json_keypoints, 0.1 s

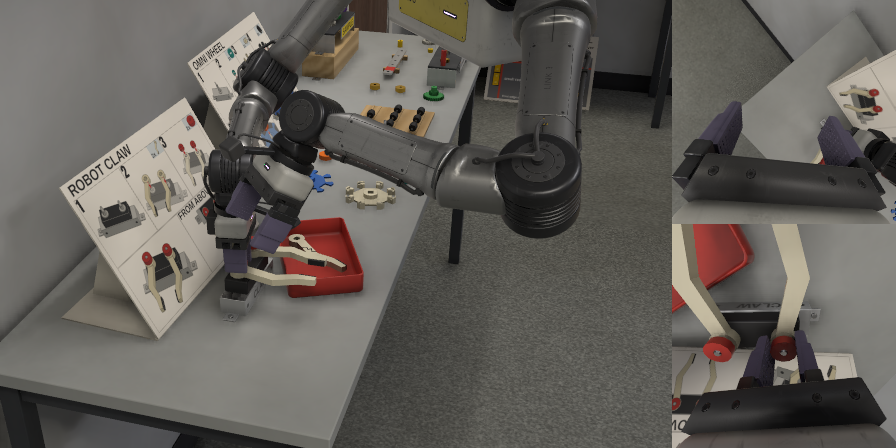R 457 -9 90, 0 0 -100, 54 84 0, 28. L 513 213 287, 55 -3 -84, -4 -100 0, 94. Base. Camera 908 1225 898, -40 -77 -49, -89 46 1
{"right": {"points": [457.1, -8.6, 209.9, 444.0, -28.8, 90.0, 470.1, 11.5, 89.9]}, "left": {"points": [447.3, 216.1, 387.1, 510.7, 156.0, 287.0, 515.7, 269.9, 286.7]}, "base": [0.0, 0.0, 0.000]}

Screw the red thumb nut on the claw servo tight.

{"right": {"points": [456.3, -8.0, 209.0, 448.2, -13.9, 89.0, 464.3, -2.1, 89.0]}, "left": {"points": [447.2, 216.2, 386.9, 510.6, 156.2, 286.8, 515.6, 270.0, 286.5]}, "base": [0.0, -0.1, 0.000]}
